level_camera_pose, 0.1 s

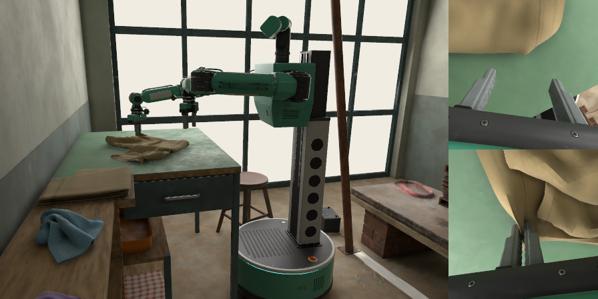R -500 393 1888, 0 100 1, -49 1 -87, 5. L -180 307 1717, 0 100 0, 49 0 87, 70. Base. Camera 1225, 0 25 97, 100 -1 0
R375598722500600501451501413005 L455577679500600500549500587070 B500500500

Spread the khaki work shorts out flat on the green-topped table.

R371598724499600502451501413007 L452578680500600501549499587070
